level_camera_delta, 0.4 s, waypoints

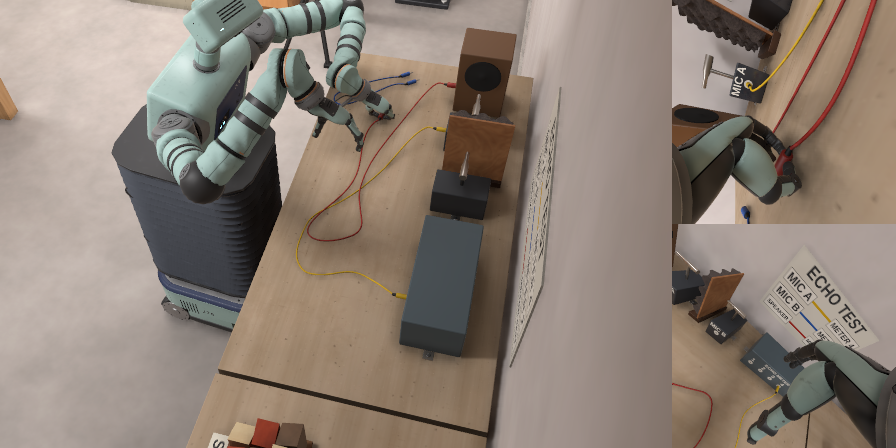R -24 1042 1042, 0 100 0, 94 0 -34, 81, tips 13 -10 103, 18 89 104, 3 90 105. L 100 1388 1473, 17 93 33, -92 3 39, 4, tips 15 -26 90, 15 -49 91, 6 -36 59. Base. Camera 1387, -2 79 61, 100 3 0

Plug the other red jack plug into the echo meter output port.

R500500500 L500450500500501500496t500497499i500502499m500500496 B500500500
